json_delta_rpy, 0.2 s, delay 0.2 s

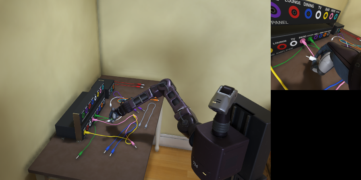R 272 -694 67, 45 -5 -89, -14 -99 -1, 2, tips 15 28 91, 16 47 92, 5 38 53, -8 36 48, -19 35 43. Base. Camera 738 601 1054, -39 -78 -48, -90 44 1

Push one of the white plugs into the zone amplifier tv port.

{"arm": {"position": {"x": 10.4, "y": -2.1, "z": -3.3}, "rotation": {"roll": -0.2, "pitch": -0.3, "yaw": -7.6}, "grip": 0.00}}
